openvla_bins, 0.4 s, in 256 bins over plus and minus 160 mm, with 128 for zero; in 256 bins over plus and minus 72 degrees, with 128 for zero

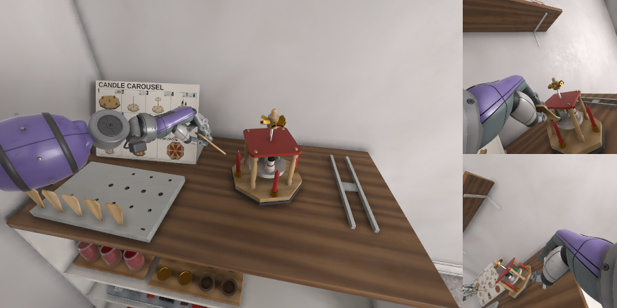R 504 129 323, -87 -13 48, 47 -53 71, 15, tips 15 26 125, 15 68 126, 7 43 74, -10 41 66. L -65 -41 541, 59 46 66, -49 85 -16, 0, tips 15 -35 125, 24 -49 125, 6 -51 125, -10 -43 57. Base. Head 9 36. Camera 1315, 0 -81 -59

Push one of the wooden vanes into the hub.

128 128 128 128 128 128 40 128 128 128 128 128 128 128 128 128 128 128 128 167 100 134 143 140 89 0 128 128 128 128 128 128 128 128 128 128 128 128 128 128 128 128 128
